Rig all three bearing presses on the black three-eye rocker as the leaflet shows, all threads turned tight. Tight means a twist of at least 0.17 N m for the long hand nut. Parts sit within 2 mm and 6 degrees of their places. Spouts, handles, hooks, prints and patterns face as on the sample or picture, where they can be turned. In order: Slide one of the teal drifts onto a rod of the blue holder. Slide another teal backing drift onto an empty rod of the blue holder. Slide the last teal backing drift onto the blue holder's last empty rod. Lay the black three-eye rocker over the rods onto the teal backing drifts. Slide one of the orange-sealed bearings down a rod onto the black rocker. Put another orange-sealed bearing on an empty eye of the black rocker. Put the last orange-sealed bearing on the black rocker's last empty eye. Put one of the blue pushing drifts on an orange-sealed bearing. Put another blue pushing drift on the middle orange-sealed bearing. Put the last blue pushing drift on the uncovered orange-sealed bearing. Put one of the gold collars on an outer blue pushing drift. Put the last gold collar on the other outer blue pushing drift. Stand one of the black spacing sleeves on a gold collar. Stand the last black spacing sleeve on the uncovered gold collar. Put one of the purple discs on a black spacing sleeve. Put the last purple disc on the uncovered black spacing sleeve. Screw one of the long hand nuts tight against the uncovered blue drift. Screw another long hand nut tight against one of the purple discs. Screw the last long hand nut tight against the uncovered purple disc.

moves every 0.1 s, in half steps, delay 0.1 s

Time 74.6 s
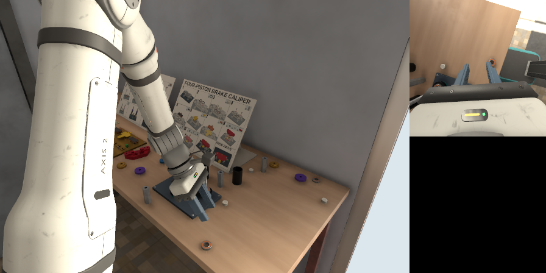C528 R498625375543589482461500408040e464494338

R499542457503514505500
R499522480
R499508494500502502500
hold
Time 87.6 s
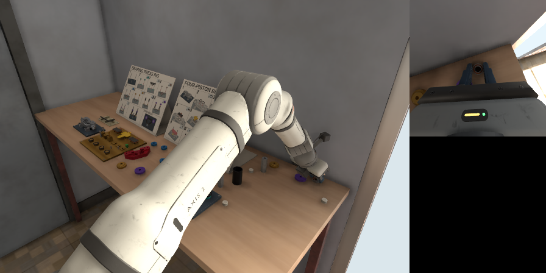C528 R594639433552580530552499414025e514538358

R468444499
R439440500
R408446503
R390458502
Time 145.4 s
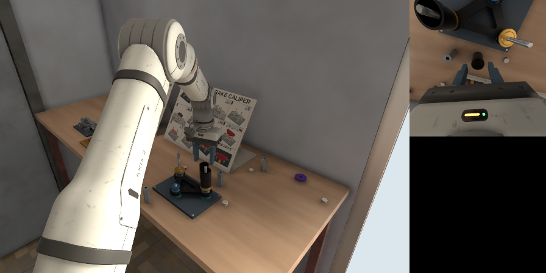C528 R495625440500600499408500540047e475517364

R500536500
R500532500
R500522500500500500460
R500510498500500500460
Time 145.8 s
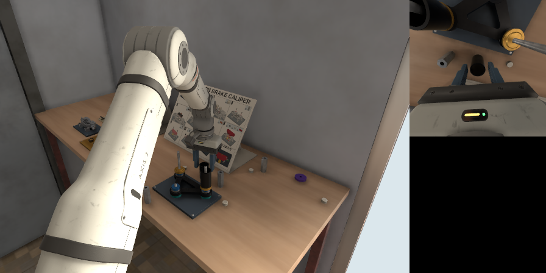C528 R495632440500600499408500540047e475520366

R500504498500500500460
R498500500500500500464
hold
hold
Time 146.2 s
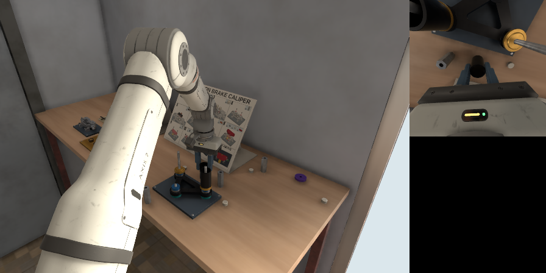C528 R495632440500600499408500540032e475521366

R500496500
R500480500
R500456500
R498422498
R496394499502498500500
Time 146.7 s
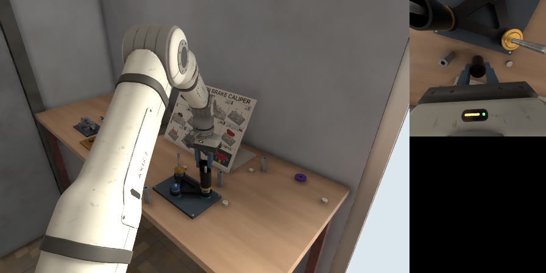C528 R495629440500600499408500540032e475519365

R490380498500496500500
R481382495500494500500
R463406490500486500500
R444434484500480500500
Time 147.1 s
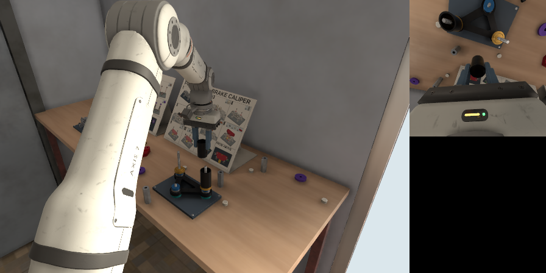C528 R493606439500600499407500538032e472510357

R424464481498474500500
R416482480498470500500
R434502483500476500500
R461512489500486502500
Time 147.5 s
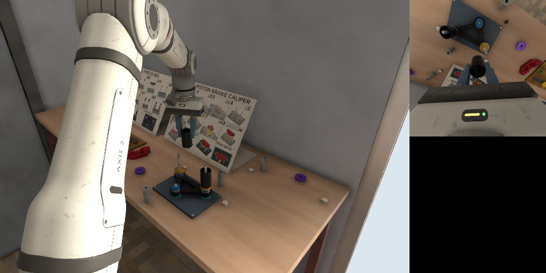C528 R481597436500600499403501524032e465503351

R485514495
hold
hold
hold
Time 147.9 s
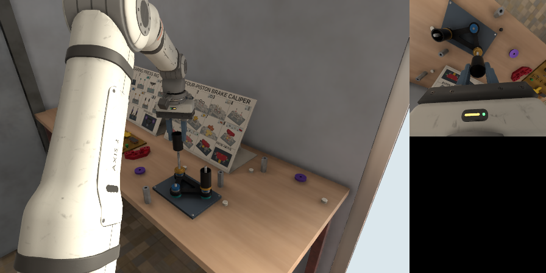C528 R474599434500600499401500515032e463503350

R502514502
R500534502
R500560500
R500574500
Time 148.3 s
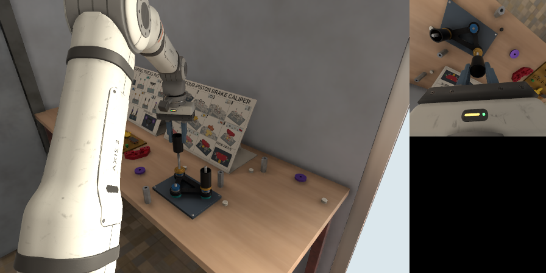C528 R474602434500600499401500515032e463504352

R500574500
R500564500
R500542500
R500524500
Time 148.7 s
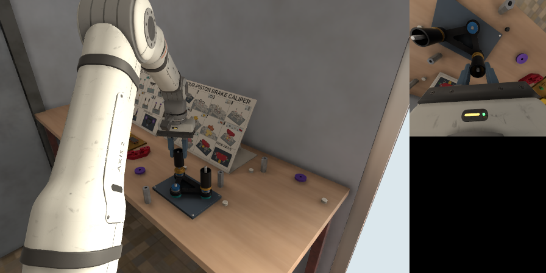C528 R474616434500600499401500515032e464508357

hold
hold
hold
R500502500500500500511
hold
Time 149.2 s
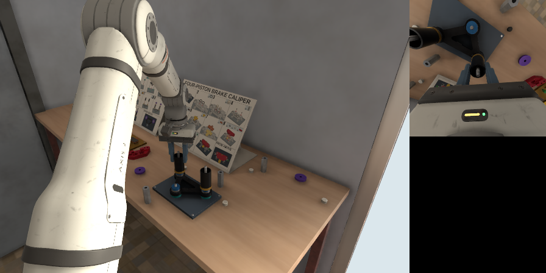C528 R474619434500600499401500515032e464510358

hold
hold
hold
hold
R500488500
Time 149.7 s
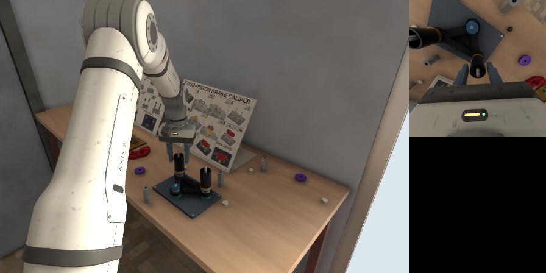C528 R474620434500600499401500515043e464510358

R500470500
R498448502498494500500
R493432505494482501500
R484438513486464500500
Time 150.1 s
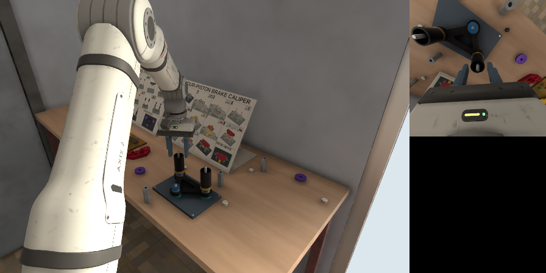C528 R473612435500600498401500512043e464508357

R470464519476444498500
R453504527472434497510
R436536530476432496500
R422556528481434493500
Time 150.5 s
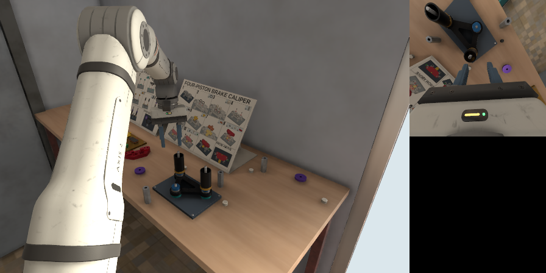C528 R466607439504598483404500474045e460513362

R413562524485434491500
R411564524488430490500
R417560523486426487500
R427556522486426486500
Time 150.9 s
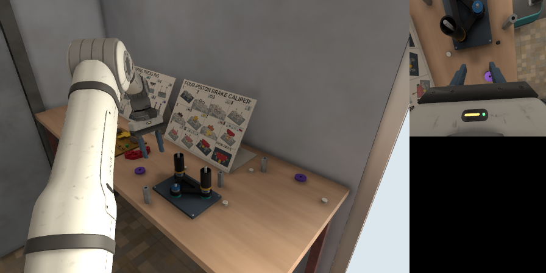C528 R449620444521595478427500431053e448526371

R436554522489432484500
R453548516494446487500
R470542509497466491500
R487528504499482496500
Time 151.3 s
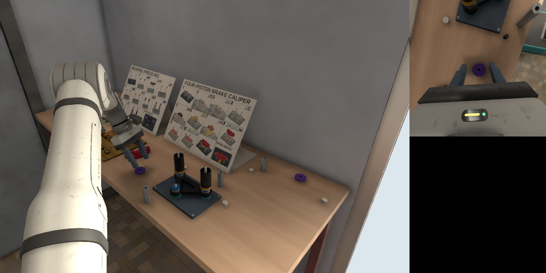C528 R437630448539591484463499407053e435537376

R496514501
hold
hold
hold
R500512500
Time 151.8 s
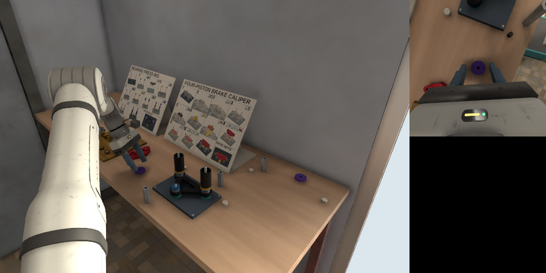C528 R436633449540590486468499405053e432539376

R500524500
R500530500
R500524500500500500460
R500512498500500500460
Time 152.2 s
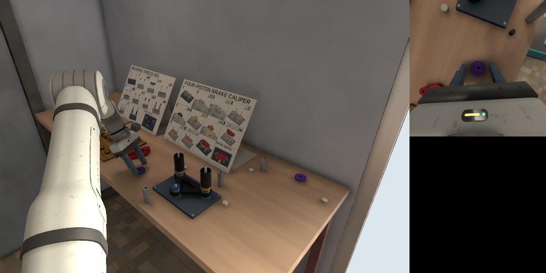C528 R436637449540590486468499405053e432541377

R500502500500500500460
hold
R500500500500500500460
R500500498500500500490
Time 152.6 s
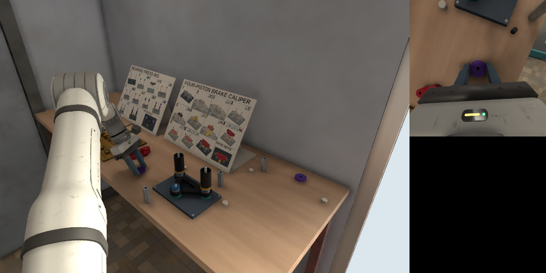C528 R436639449540590486468499405039e432542378

R500496498500500500490
R500480500500500500490
R500458500
R502426498
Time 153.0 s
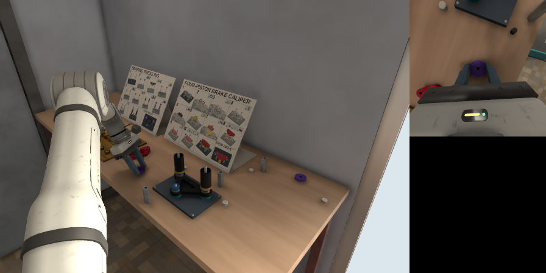C528 R436637448540590486468499405038e432541377

R505400497
R509382495
R517380493
R532390489500498500500
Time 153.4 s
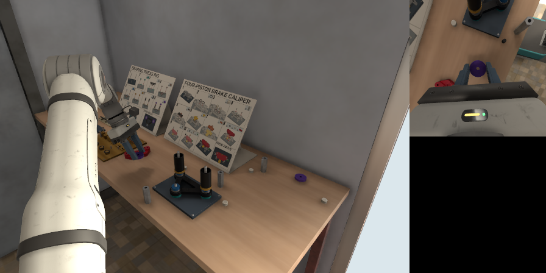C528 R437619448540590486468499405038e434531373

R548406482500496500500
R574432472500496500500
R593456465500494500500
R610480462498494500500
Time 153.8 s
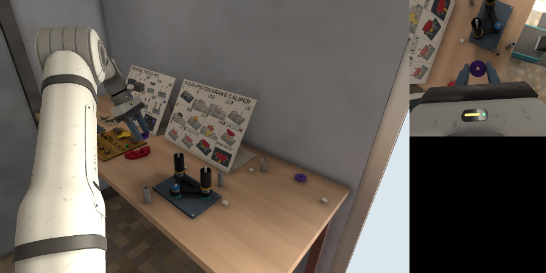C528 R446600444540591487470500405038e440519365

R612498460498492498500
R599516464500494498500
R578528469500494500500
R548536480
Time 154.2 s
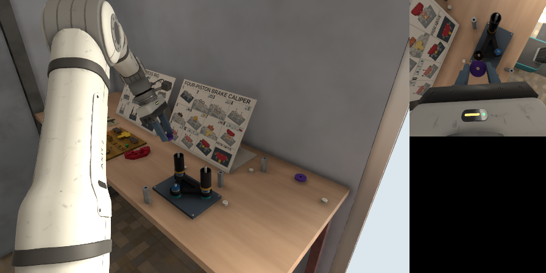C528 R468599437541590489475499403038e450509358

R522540491
R506526499
hold
hold
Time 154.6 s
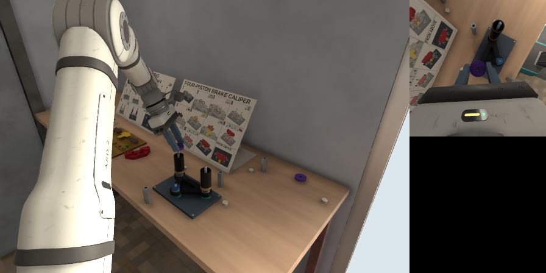C528 R475606434541590489476499403038e453509358

hold
hold
hold
R498510500
R498520500
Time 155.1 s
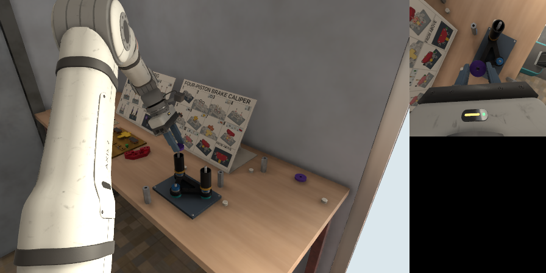C528 R475606434541591489476499403038e453509358

R500526500
R500526500
R500524500
R500518500
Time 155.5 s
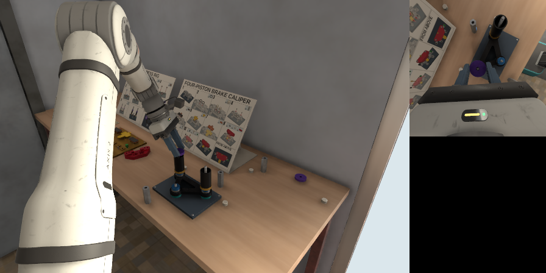C528 R475611434541590489476499403038e453511360

hold
R500502500
hold
hold
R500502500500500500511
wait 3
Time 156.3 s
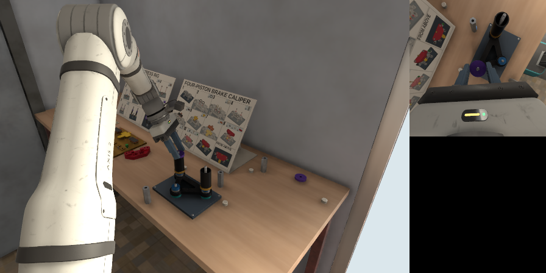C528 R475612434541590489476499403038e453512361

hold
hold
hold
hold
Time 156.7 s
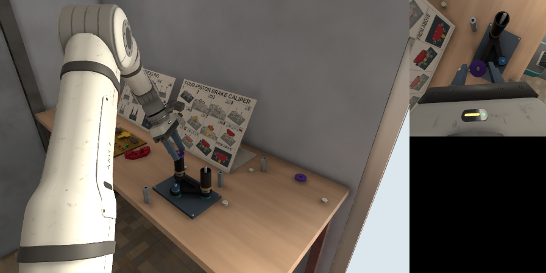C528 R475613434541590489476499403049e453512361

R500490500
R504476499
R523470498500498500500
R551476496500494500500
R584488496500490502500
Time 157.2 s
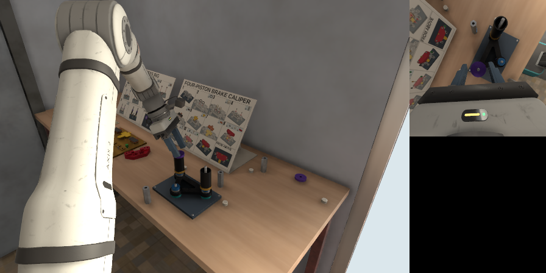C528 R477609434541590489476499403049e454510359

R610498496502488502500
R623506494500486500500
R625512493500486500500
R625514495500486500504
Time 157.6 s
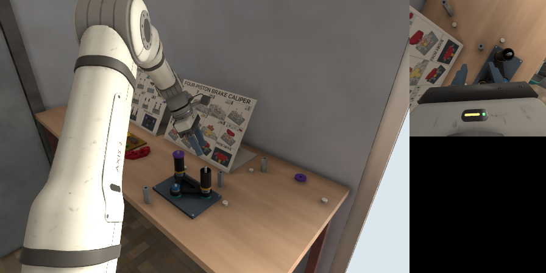C528 R497608433541591493484499401049e463509357

R625512495500486500500
R624512497500488498500
R624512497500492498500
R624514498500494498500
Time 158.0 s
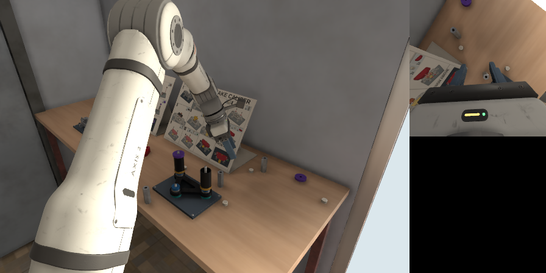C528 R522611432541591496494499400053e475511357

R624516500
R623516502500502498500
R625518503502508498500
R623522504502514498500
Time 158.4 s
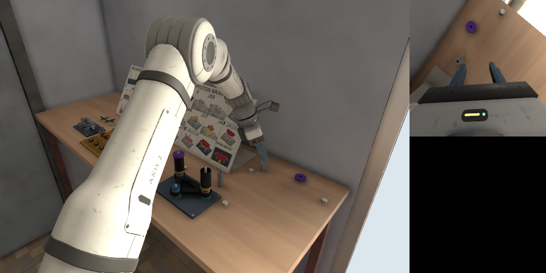C528 R548614432541591497496498400053e488518360

R621528506500520498500
R608542508500522498500
R592562509500520498500
R564566507500516498500
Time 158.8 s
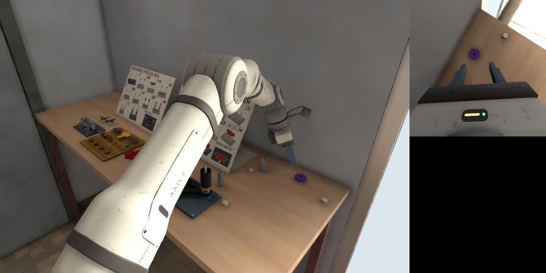C528 R572620433541591492483499401053e502534364

R534558504
R512536502
R502516500500500500500
hold
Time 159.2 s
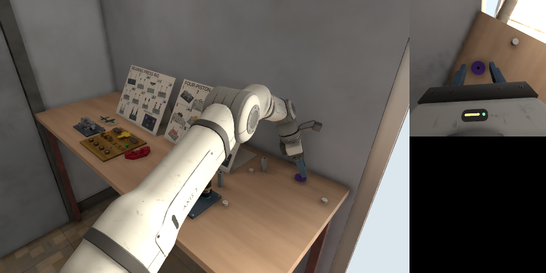C528 R581632434541591489476499403053e508549368

hold
hold
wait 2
R498498500
hold
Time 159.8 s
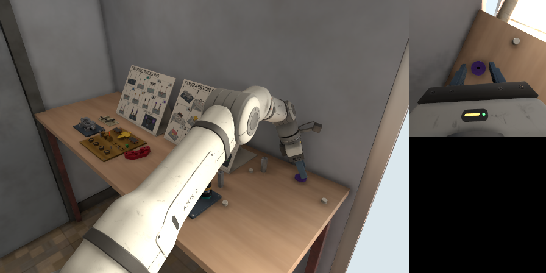C528 R581632434541591489476499403053e508549368

hold
hold
R500516500
R498530498
R498534498
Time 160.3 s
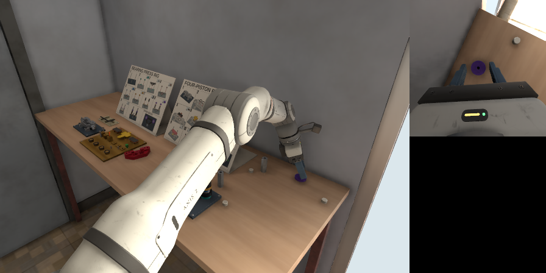C528 R581634434541591489476499403053e508550368

R500524500500500500460
R500514500502500500460
R500506500500500500460
hold
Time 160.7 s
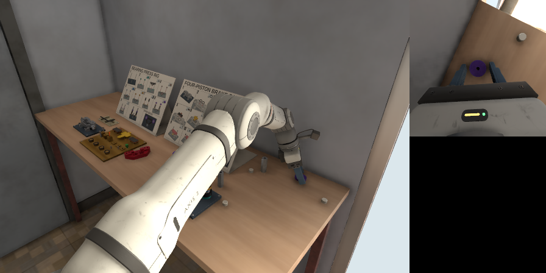C528 R581639434541591489476499403053e508552369

R500498500500500500460
R500500500500500500490
R500496500500500500490
R498480500500500500490
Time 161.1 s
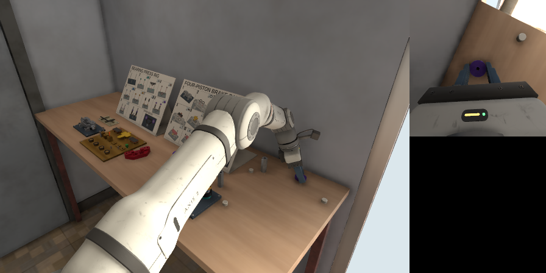C528 R581639434541591489476499403037e508552369

R498458500
R496426497
R492402497
R481386495
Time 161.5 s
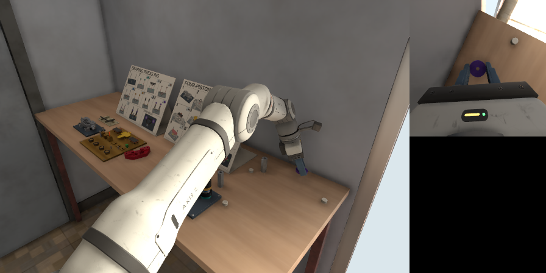C528 R580628434541591489476499403037e508548368

R467386490
R448394485
R428408480
R407434476
